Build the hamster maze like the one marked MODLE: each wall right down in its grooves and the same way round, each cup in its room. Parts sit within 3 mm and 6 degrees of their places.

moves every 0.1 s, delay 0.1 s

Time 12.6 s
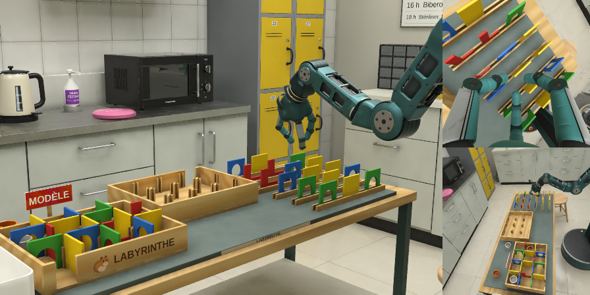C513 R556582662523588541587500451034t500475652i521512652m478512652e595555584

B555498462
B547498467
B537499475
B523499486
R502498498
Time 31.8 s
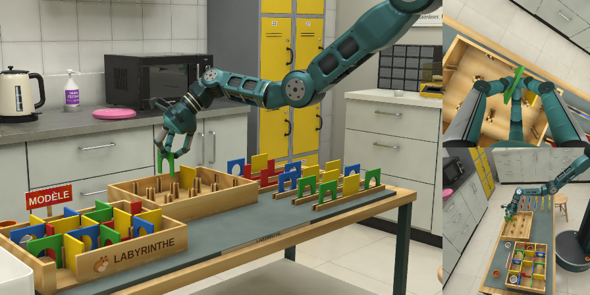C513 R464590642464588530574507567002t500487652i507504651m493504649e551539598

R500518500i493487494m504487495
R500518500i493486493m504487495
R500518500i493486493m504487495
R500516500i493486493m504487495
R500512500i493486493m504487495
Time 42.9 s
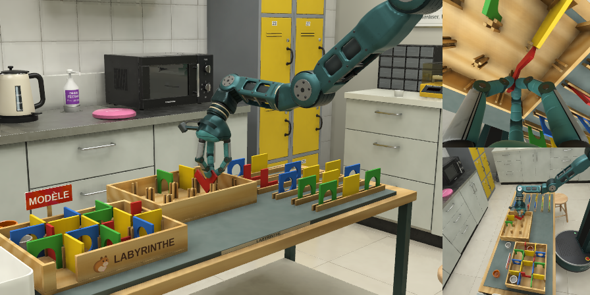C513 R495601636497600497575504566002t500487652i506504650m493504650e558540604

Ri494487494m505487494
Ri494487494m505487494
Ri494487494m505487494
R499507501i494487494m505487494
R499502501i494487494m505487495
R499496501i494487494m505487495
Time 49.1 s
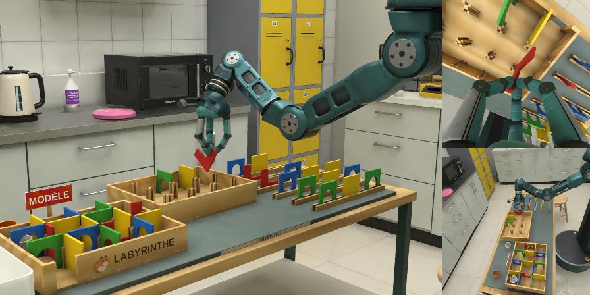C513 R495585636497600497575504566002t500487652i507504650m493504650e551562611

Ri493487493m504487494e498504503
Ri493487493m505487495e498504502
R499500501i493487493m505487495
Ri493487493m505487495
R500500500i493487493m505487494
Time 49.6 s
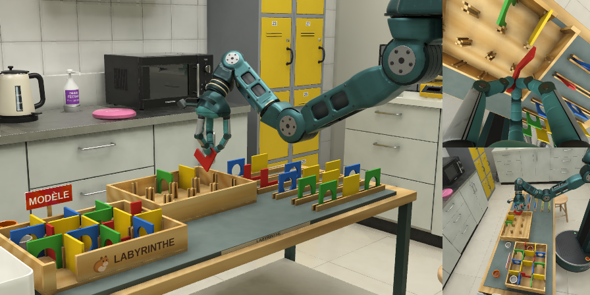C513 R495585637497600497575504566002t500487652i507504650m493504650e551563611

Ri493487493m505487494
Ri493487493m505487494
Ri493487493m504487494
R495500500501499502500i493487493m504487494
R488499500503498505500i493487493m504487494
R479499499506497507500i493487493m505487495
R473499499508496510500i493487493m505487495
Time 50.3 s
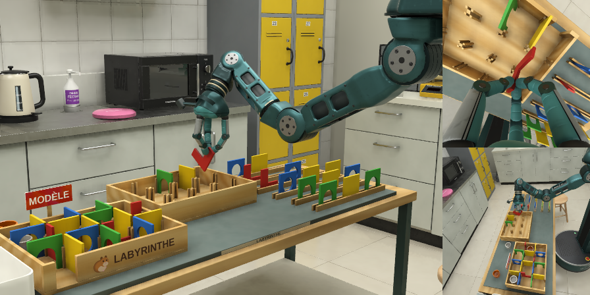C513 R491585637492600500573506568002t500487652i507504650m493504650e550563610

R468498499509495512500i493487493m505487495
R466498499509494513500i493487493m505487494
R465498499510494513500i493487493m505487494
R465498499510494513500i493487493m505487494
R465498500510495513500i493487493m504487494
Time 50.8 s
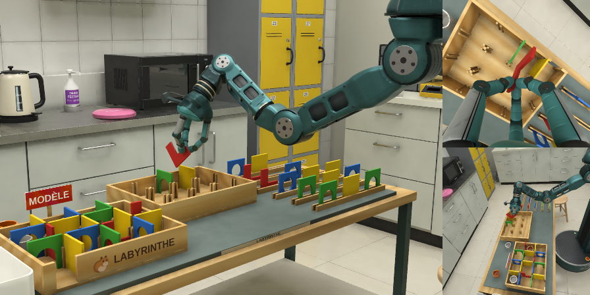C513 R475584636473595513566508575002t500487652i507504650m493504650e547564607

R465498500510495514500t501520488i493487493m504487494
R467499499510495513500t501520488i493487493m504487494
R469499499509494511500i493487493m504487495
R480500500514482503500i493487493m504487495
R492499501522468494500i493487493m504487495
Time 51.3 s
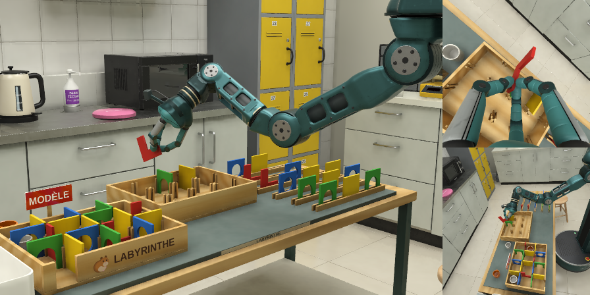C513 R455583636449582526553507584002t500487652i507504650m493504650e543562603

R499499500526460489500i493487493m505487495
R500499499527458487500i493487493m505487495
R500499499527458486500i493487493m505487494
R500499500527459486500i493487493m505487494
R500500499527459486500t501520488i493487493m505487494
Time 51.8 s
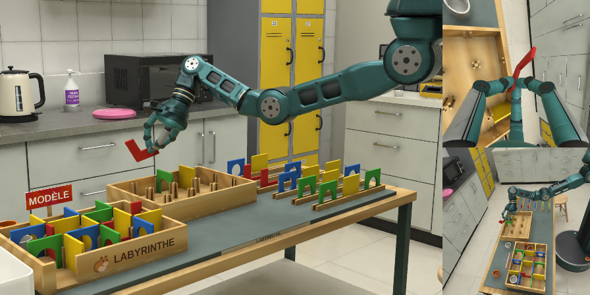C513 R454583637447581526481458589002t500487652i507504650m493504650e534545603

R500500499527458486500i493487493m504487494
R500499499527458486500t501520488i493487493m504487494
R500499500527459486500t501520488i493487493m504487494
R500499500528459486500t501520488i493487493m504487495
R500500500528458486500t501520488i493487493m504487495
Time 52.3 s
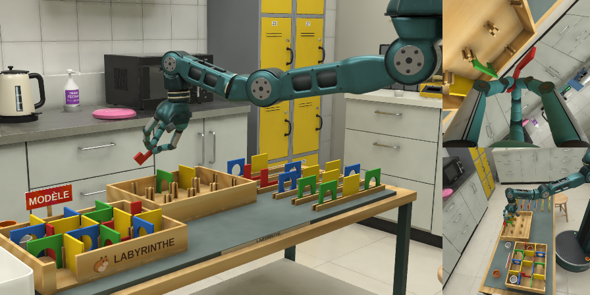C513 R454583637447581526421442521002t500487652i507504650m493504650e529539596

R500500500528458486500t501520488i493487493m504487495
R500500499527460486500t501520488i493487493m505487495
R501500489521471487500t501520488i493487493m505487494
R504500478515485489500t501520488i493487493m505487494
R504500470512492490500t501520488i493487493m505487494
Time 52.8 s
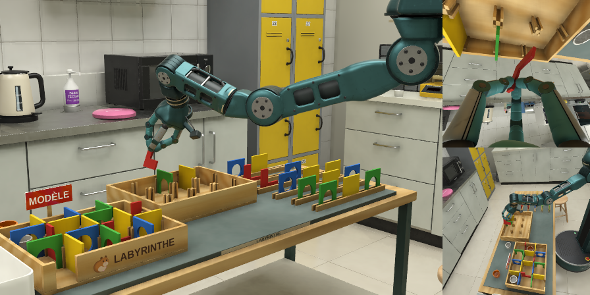C513 R455583634450582527422470446002t500487652i507504650m493504650e529551586

R505501466511494489500t501520488i493487493m504487494
R504501467510495489500t501520488i493487493m504487494
R504503471509496490500t501520488i493487493m504487494
R503504477508496492500t501520488i493487493m504487495
R503505483506497494500t501520488i493487493m504487495
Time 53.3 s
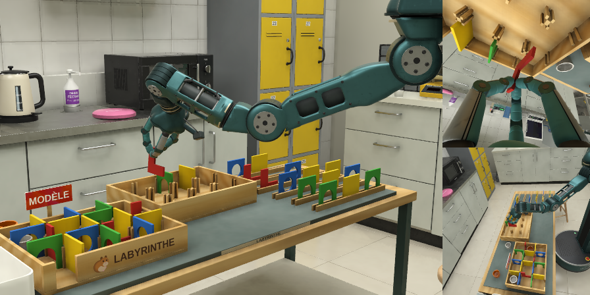C513 R457583618462584539425496434002t500487652i507504650m493504650e528556572

R502503490503498497500t501520488i493487493m504487495
Rt501520488i493487493m505487495
Rt501520488i493487493m505487495
Rt501520488i493487493m505487494
Rt501520488i493487493m505487494
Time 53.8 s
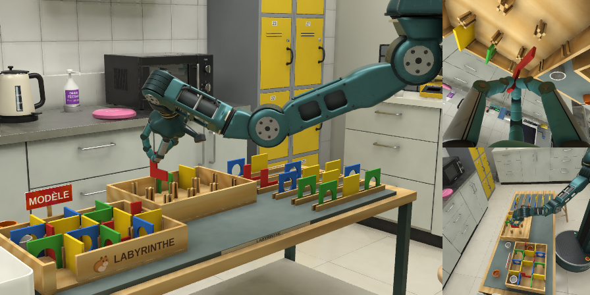C513 R458584614464584541426502432002t500487652i507504650m493504650e528557570

R499504501t501520488i493487493m505487494
R499510501499501499500t501520488i493487493m504487494
R499515501t501520488i493487493m504487494
R499516501t501520488i493487493m504487494
R500517500t501520488i493487493m504487495
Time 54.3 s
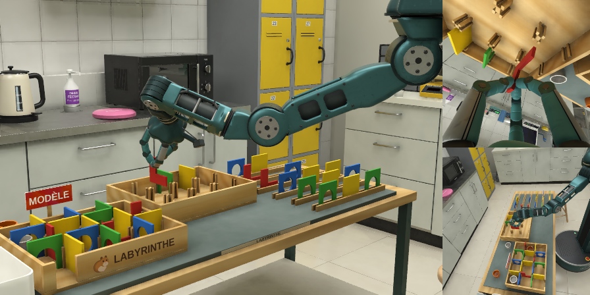C513 R457590615465584541426502433002t500487652i507504650m493504650e528557571

R500517500t501520488i493487493m504487495
R500518499t501520488i493487493m504487495
R500519500t501520488i493487493m505487495
R501519500t501520488i493487493m505487495
R500517500t501520488i493487493m505487494
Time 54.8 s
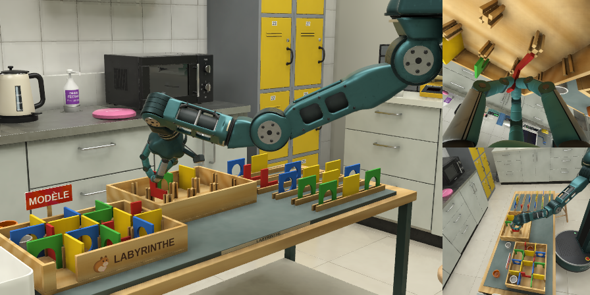C513 R457599614465584541426502433002t500487652i507504650m493504650e529559571

R500513500t501520488i493487493m505487494
R500509500t501520488i493487493m505487494
R500505500t501520488i493487493m504487494
Rt501520488i493487493m504487494
Rt501520488i493487493m504487494
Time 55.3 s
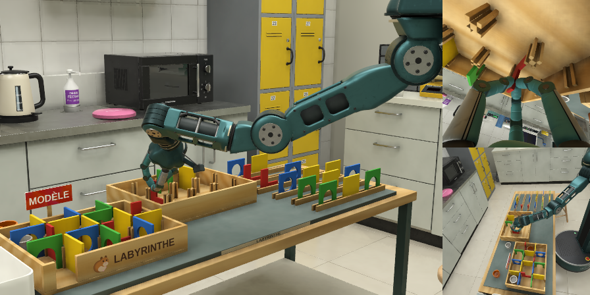C513 R457604614465584541426502433002t500487652i507504650m493504650e530561570

Rt501520488i493487493m504487495
Rt501518490i493489494m505490495
R500501500t500508496i497495498m502495498
Rt500499500i501500500m499500500
Rt500499500
Rt500499500i502501500m498501500
Rt500499500i502501500m498501500
R500499500t500496499i505503500m495503500
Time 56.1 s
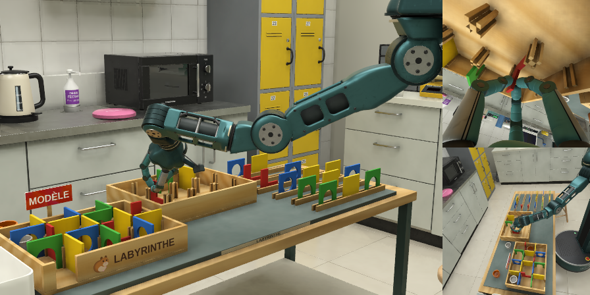C513 R457604614465584541426502433007t500484653i508505651m491505650e530560570

R501492500t500489499i512507501m487507501
R500484500t500491500m488507502
R498474501499501502500t500495500i509505501
R496466503498501503500
R492472506494501506500i502501501
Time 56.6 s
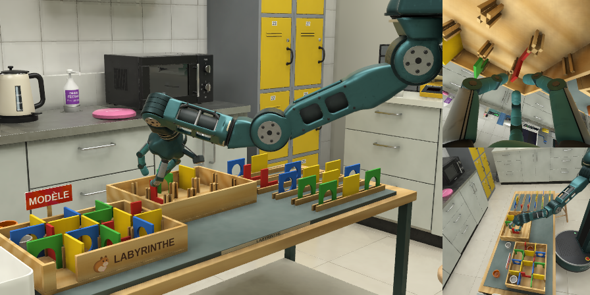C513 R457596615464584540425500433032t500475652i520512652m479512652e529559571

R487484509490502509500
R485494511489502511500
R484498511489502511500
R485500510489502511500
R486499509489504510500
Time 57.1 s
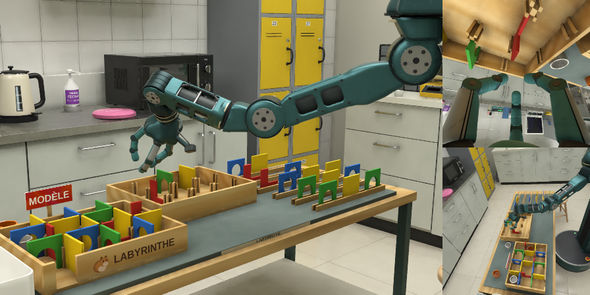C513 R449590620449582525426473439033t500475652i522512653m479512652e527552579

R491500505484516511500
R496500502477532512500
R500500501472541511500
R501499500470542511500
R501499500470543511500
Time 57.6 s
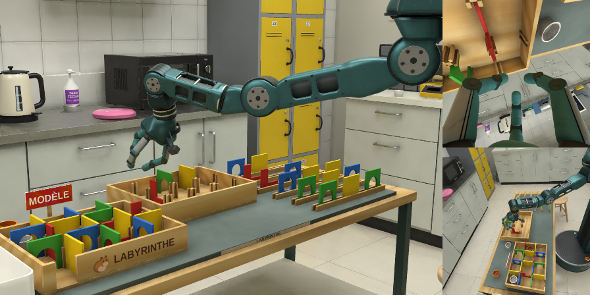C513 R446590621445580521418443503033t500475652i522512653m479512652e526540588

R501500500470543511500
R500500501470543512500
R500501501470543512500
R500500500470543512500
R500500499471542512500
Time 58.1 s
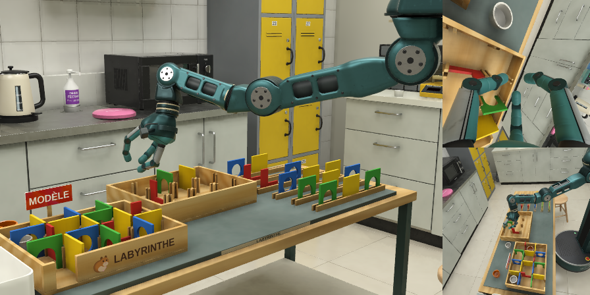C513 R446590621445581522460452578033t500475652i521512653m479512652e529543594

R501501500471542511500
R501500500470542511500
R500500500470543512500
R501501499471542512500
R505501498479531504500
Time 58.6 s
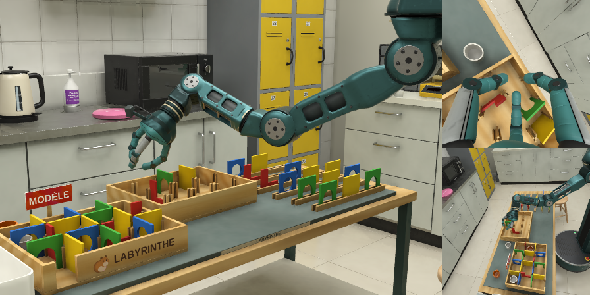C513 R446590621445581521539502592033t500475652i521512653m479512652e539562596

R509500498489517494500
R510499498494509488500
R512500497495507486500
R513499497494507485500
R513499497494508485500
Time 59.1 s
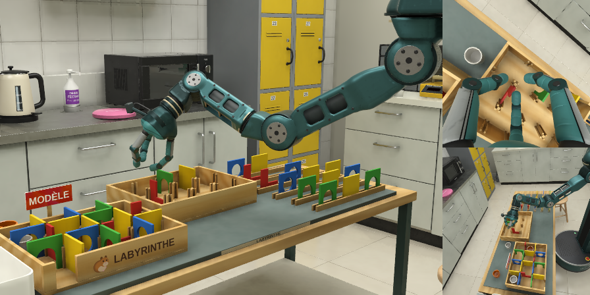C513 R452590620464591519565510576033t500475652i521512653m479512652e539564594

R512502497495507486500
R510507497495506487500
R508513498496505490500
R505517499498503494500
R502514500
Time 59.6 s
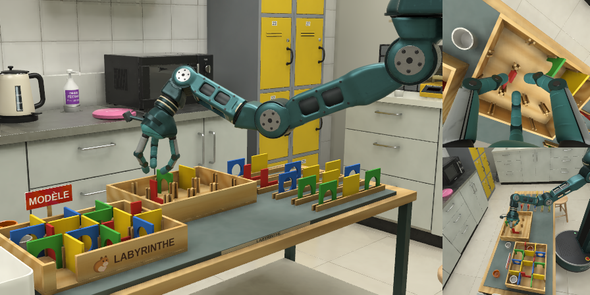C513 R458595618488598513574500567033t500475652i521512653m479512652e535557594

hold
hold
hold
R500506500t500503501i496498500m503498501
R499512501t500504501
